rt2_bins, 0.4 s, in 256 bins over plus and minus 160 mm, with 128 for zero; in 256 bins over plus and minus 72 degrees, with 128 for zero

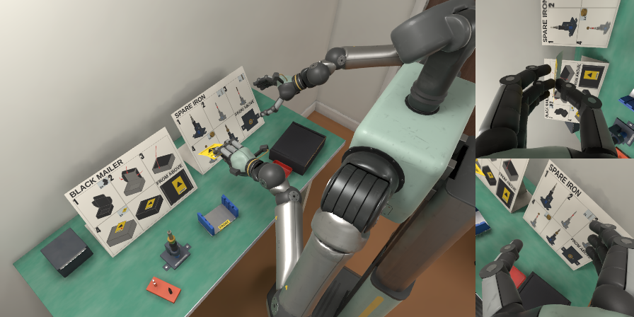R 563 -192 335, 71 35 -61, 62 -71 32, 104, tips 0 -62 145, 23 60 146, 0 61 147, -23 60 147. L 520 102 331, 91 -19 -38, -37 8 -93, 0, tips 0 8 145, 23 -15 147, 0 -6 145, -23 -14 147. Base. Camera 37 677 1232, 37 -51 -78, -81 -59 0

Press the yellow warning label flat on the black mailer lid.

0 128 127 128 128 128 128 45 128 128 128 128 128 128 128 128 128 128 128 128 128 127 128 128 128 128 255 128 128 128 128 128 128 128 128 128 128 128 128 98 37 130
